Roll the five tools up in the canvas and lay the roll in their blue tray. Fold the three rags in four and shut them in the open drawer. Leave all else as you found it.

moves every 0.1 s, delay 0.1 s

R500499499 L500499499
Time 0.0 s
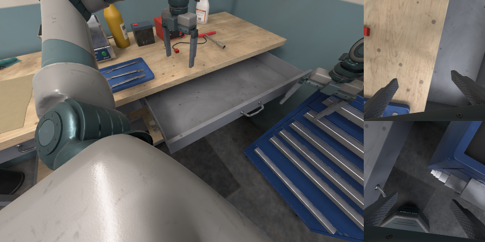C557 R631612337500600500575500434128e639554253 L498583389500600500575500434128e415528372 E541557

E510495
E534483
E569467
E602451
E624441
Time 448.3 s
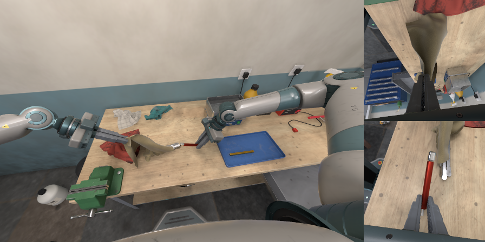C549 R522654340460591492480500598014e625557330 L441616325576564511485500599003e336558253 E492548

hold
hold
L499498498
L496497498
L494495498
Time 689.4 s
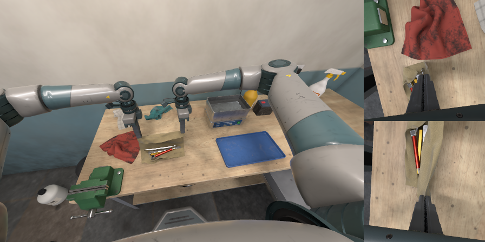C549 R501642356503599486486514598003e581556349 L442642347502599485486515598002e372557311 E492548

R497506524503500501500 L497506523503500501500
R497509523503500501500 L497508523503500501500
R497510523504500501500 L497510523504500501500
R497512522 L497512522
R498513521503500500500e488506502 L497513521504500500500
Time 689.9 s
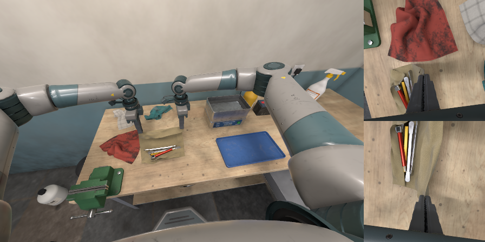C549 R500646367502599490486510598003e578558350 L440646358501599489486511598002e375559313 E492548

R498514519503500500500 L497514519e510507507
R498515518504500500500 L498515519504500501500
R497516517504500501500 L498516517
R498519517504500501500 L498519516504500501500
R499522516 L498522516
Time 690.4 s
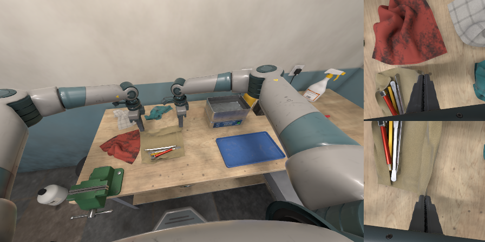C549 R499653375502600494486506599003e575561350 L439653367501600493486507599002e378562315 E492548

R498523516503500501500 L498524516504500500500
R498525514503500500500 L498525515504500500500
R498524514504500500500 L498524513
R499522512 L498522512503500501500
R499519510503501501500 L499518510503500501500
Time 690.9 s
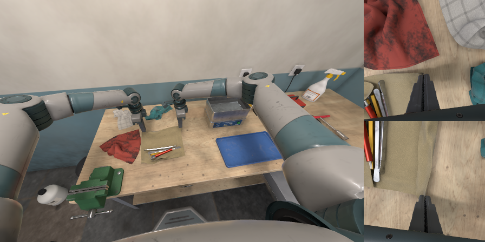C549 R498663382501600497485503599003e571568350 L438663373500600497486503599002e381568316 E492548

R499514508 L499515508
R500509504502500501500 L500508505
hold
R500500500
hold
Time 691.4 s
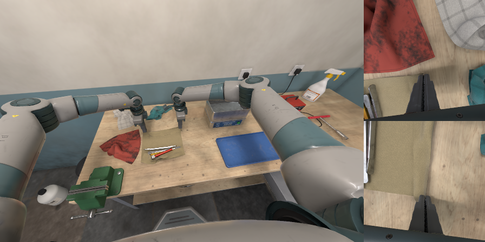C549 R497668384500600500486500599003e570572350 L438668376500600499486501599002e384571317 E492548

hold
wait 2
R503500500 L500501499
R505502500 L499502499
R507504501 L498504500
R508505501 L497504500
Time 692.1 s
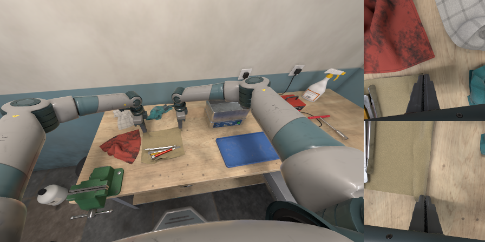C549 R498668385500600500485500599003e570572350 L438668376500600499486501599002e384572317 E492548

R508504502 L497504500
R507503501500500500511 L498503499500500500511
R505501499 L498501498
R503500497500500500512 L500500497500500500512
R501499494 L501498494
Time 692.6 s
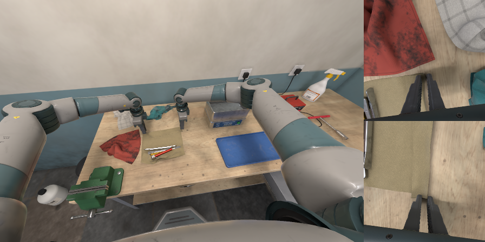C549 R500670386500600500486500599014e572573349 L437670376500600499486501599013e383573317 E492548

R501499491501500500513 L502498491501500500513
R501499488 L502498489
R502498487500500500513 L502499488500500500514
R502498487 L502499487
R503499488500500500507e500497501 L502499487500500500506
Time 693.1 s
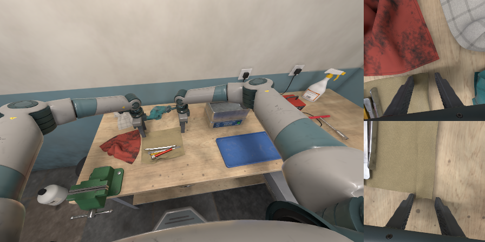C549 R501670382500600500485500599052e574573349 L437670373500600500486500599052e381573316 E492548

R502499488e502499500 L502499488
R502499489e502498500 L502499489
R502500489 L502500490
R502501491 L502501490
R502501493
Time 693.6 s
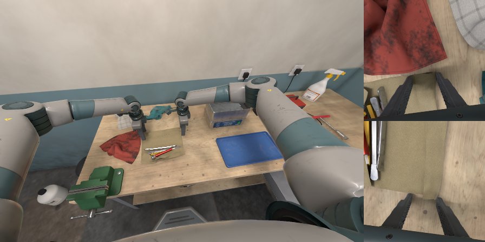C549 R502670378500600501485499599059e576571349 L438670369500600500486500599058e379572314 E492548

hold
hold
hold
hold
R500500499500500500496 L500499499500500500495
R500500502 L500499502
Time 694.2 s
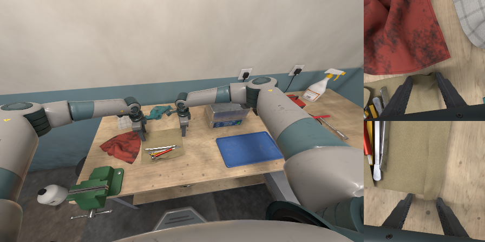C549 R502670377500600500486500599059e576572349 L438671367500600500486500599058e379573314 E492548

R499500506500500500496 L500499506500500500492
R499499511 L499499510
R498499514500500500495 L499499513500500500497
R498499517500500500497 L498499516
R498499518 L498499518500500500497
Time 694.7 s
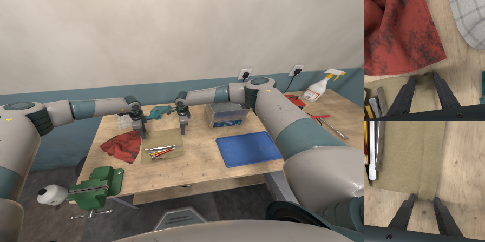C549 R501671380500600500486500599046e575572349 L437671370500600500486501599045e380573315 E492548

R498499519500500500497 L497499520
R497499519500500500493 L497499520
R497499519 L498499519
R498499518501500500492 L498499518501500501493
R498499517501500500495 L498499517
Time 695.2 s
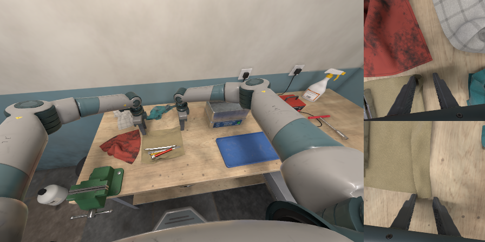C549 R500671388500600499486501599041e570573349 L436671379500600499486501599042e385574318 E492548

R498499516 L498499517501500500495
R498499517501500500495 L498499517500500500500
R498499518500500500490 L497499518500500500495
R497499518e480503500 L498499518
R498499518500500500495e480502500 L498499517501500500495
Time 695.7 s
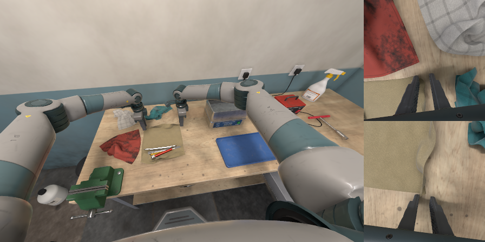C549 R499671395500600500486500599026e565575349 L435671386500600499486501599025e390575320 E492548

R498498516 L498499515
R498498513501500500495 L498499513501500500495
R499498510 L499498510
R499498506501500500497 L499497507500500501497
R500493503 L500492503
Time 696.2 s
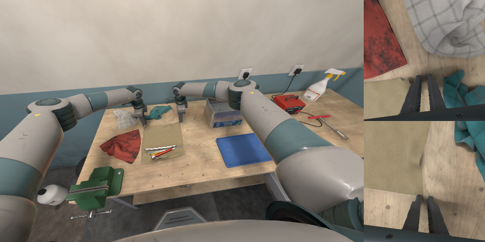C549 R498671402501600500486500599016e560575349 L434671393500600499486501599015e394575322 E492548

R501486500501500500497 L500486500
R501476498 L501476497
R501469496 L501469496500500500496e496482501
R500468495 L501467496e496481501
R501471496 L500471496e498484502
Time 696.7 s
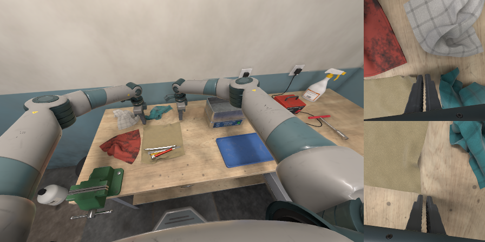C549 R498666403501600501486500599009e561571350 L434666394499600499486501599006e394572323 E492548

R502481497 L500481497500500500500
R501490498499500500503
R501497498499500500503
R500499499500500500496
hold
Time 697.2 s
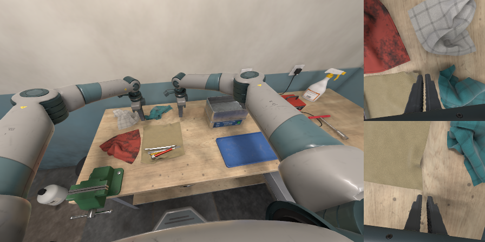C549 R498657402500600500485500599012e563567351 L434657393500600499486500599006e391567323 E492548

hold
hold
R501499498
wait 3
R501498487 L503498487
R502497475e511496500 L505497474
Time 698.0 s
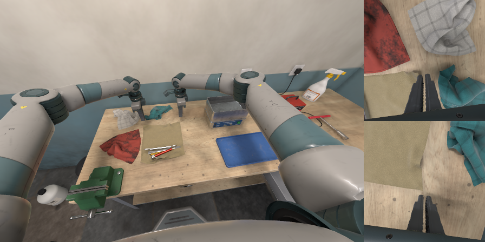C549 R498657402500600501486500599006e563567351 L434657393500600499486501599006e392567322 E492548

R503495461e519493500 L507495459
R504494453e523492499 L507494451
R504494447e525492498 L509494444
R505494444 L510494441
R505494441 L511494438
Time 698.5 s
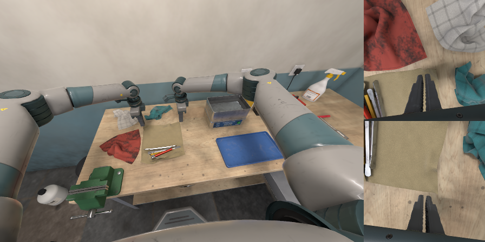C549 R499656388501600501486499599006e572564350 L437656378499600500486500599006e382564317 E492548

R505494440 L510494438
R505494441 L510495439
R504495444499500500504e511497498 L509496442499500500504e484498487
R504496449498500500504 L509497447499500500504e488498490
R503499454499500500497 L508499453499500500497
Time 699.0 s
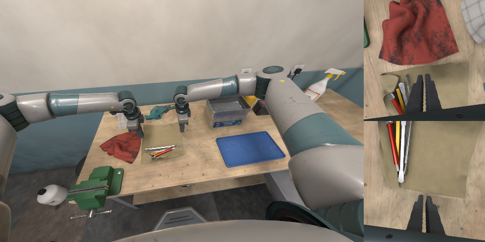C549 R500654367500600501486499599007e581561349 L440654356500600500486499599006e372562310 E492548

R504505459 L508505459
R504512462 L507512463
R503519467 L507520468
R503524472499500500500 L506525473
R502525480 L504525481
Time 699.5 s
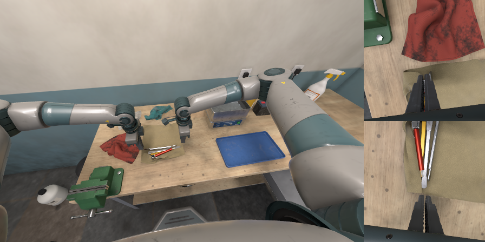C549 R502657348500600501486499599004e583564349 L444657337499600500486500599004e368565307 E492548

R502522487 L503522488
R501518494 L502518494
R501515497 L501515497
R500512499 L500512499
R500510499 L500509499
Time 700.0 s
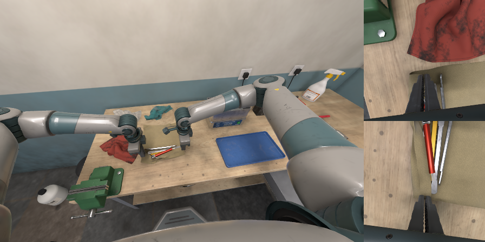C549 R502665342501600500486500599004e582570348 L445666332500600500486500599004e369572306 E492548

L501505499
L501502499
R501500499
hold
hold
L500500499
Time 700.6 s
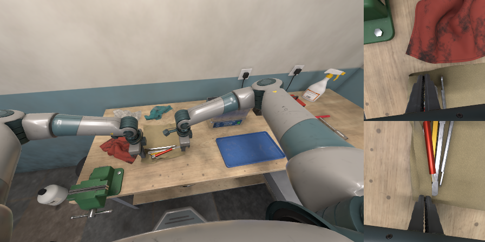C549 R502669342500600500486500599004e581572348 L445669332500600500486500599004e369573306 E492548

R500500499
R500501499 L500501499
L501501499
R501501499 L501502499
R501501499
R501501499 L501501499
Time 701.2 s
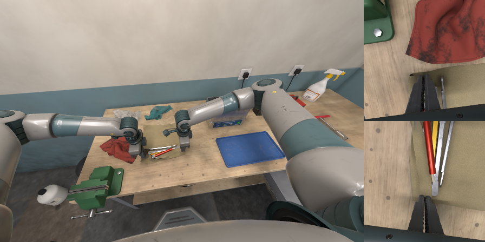C549 R502669342500600500486500599004e581573348 L444670332500600499486500599004e369574306 E492548

R501501499 L501501499
R501501497 L501501497
R502501492 L500501495
R503501488 L500501492
R504500485 L500501491
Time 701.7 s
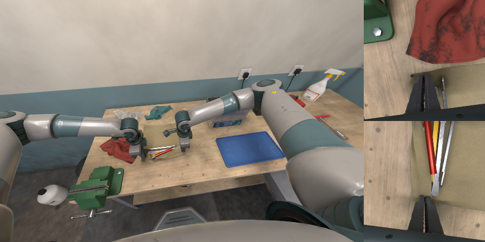C549 R502670342500600500486500599004e581573348 L445671332500600499486500599004e369574306 E492548

R504499485 L501501490
R503500485 L501501490
R503501485 L501501490
R503502485 L501501490
R504501485 L501501490
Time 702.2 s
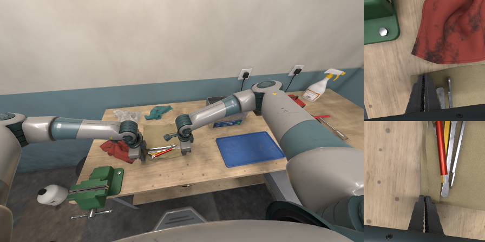C549 R503670336500600500486500599004e582575347 L445671328500600500486500599004e368575305 E492548

R504501485 L500502490
R504501485 L500501490
R504501485 L500501489
R503501485 L500501489
R503501485 L500501489
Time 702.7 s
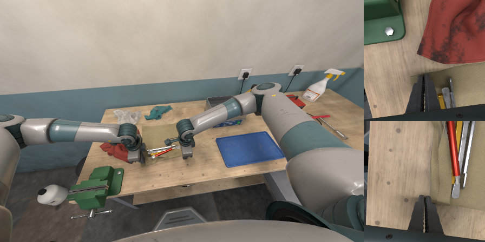C549 R505671330500600500486500599004e583576347 L445672325500600500486500599003e367576304 E492548

R503501485 L500501489
R503501485 L500501489
R504501485 L500501488
R504501485 L500501488
R504502485 L500501489
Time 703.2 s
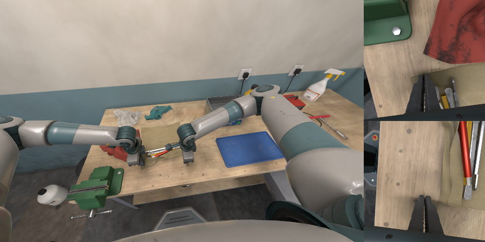C549 R506672325500600500486500599004e583578346 L445672321500600500486500599003e367577303 E492548

R503502485 L500501489
R503502484 L500501489
R504502483 L500501488
R504502481 L500501488
R505501481 L500501488
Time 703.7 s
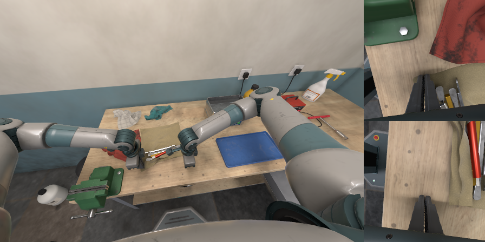C549 R507672319500600501486499599003e583580346 L445672317500600500486500599003e366578302 E492548

R504501484 L500501490
R503501489 L500501493
hold
hold
hold
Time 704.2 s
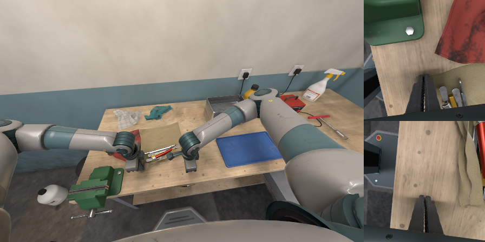C549 R508672315500600501486499599004e583582346 L445672315500600500486500599003e365578301 E492548

hold
R501500497 L500500497
R501495497 L500495497
R501489497 L500489497
R500481499 L500481499
R500477499 L500477499
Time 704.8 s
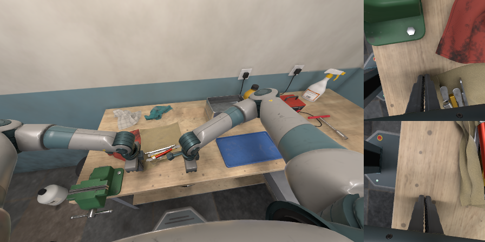C549 R508671314500600500486500599004e583581346 L445670314500600500486500599004e365578301 E492548

R500478500 L500477500
R501481499 L501481499
R501487499 L501488499
hold
R500498499
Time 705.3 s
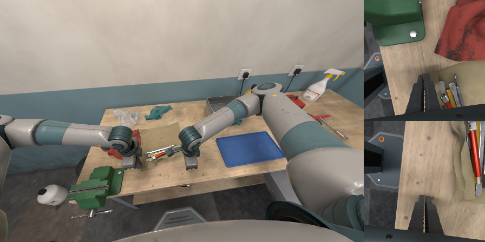C549 R508663315500600500486500599004e584576347 L445662314500600500486500599004e364573302 E492548

hold
hold
L500499499
R501499499500500500505 L501498499500500499505
R502497500500500501500 L504495500500498498500
R503494502500500502507 L509490502500497497506
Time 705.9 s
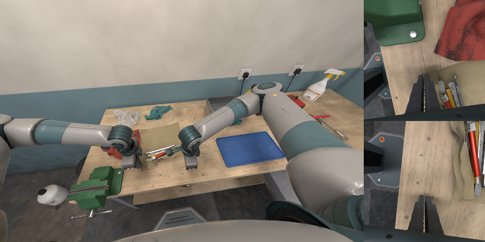C549 R508663314500600500486500599004e583576347 L445662314500600499486500599005e364573302 E492548

R505491504499500503500 L513485504501495495500
R506489506499500504504 L517482506501494494504
R507488507499500504500 L519481506501493492500e500491501
R506487506499500505503 L520480507500492492503e501492502
R506488507499500505500 L520482507500492492500
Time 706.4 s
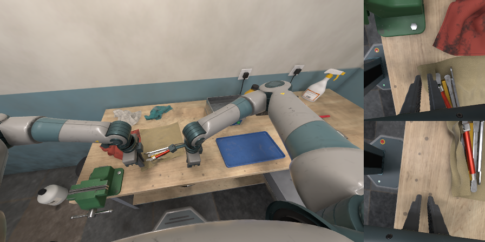C549 R510659317496600499486500599015e589573346 L450657316507600500479501598015e364571302 E492548

R506488507499500505504 L520485507500492492500
R505489508499500505500 L520491507500493493500
R504488510499500505504 L519498507500493493500
R503489511499500505500 L519505508500492494500
R502489513500500505504 L518511508500492494503
